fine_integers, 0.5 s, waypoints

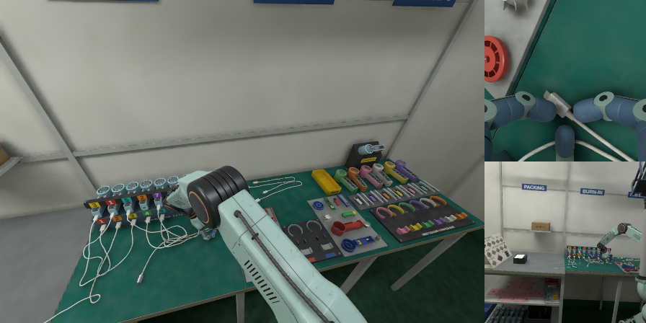R 537 36 6, -13 -50 -86, 23 82 -52, 19, tips 0 -18 132, 15 8 132, -15 8 132. Base. Camera 50 169 731, 71 -38 -59, -47 -88 0
53723,3624,583,-4049,-29417,8196,1862,0,-1797,13237,1494,832,13190,-1479,810,13174,0,0,0

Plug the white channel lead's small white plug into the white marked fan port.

53508,3476,639,-4041,-29404,8222,2220,0,-1862,13194,1675,980,13331,-1702,1027,13379,0,-6,-3
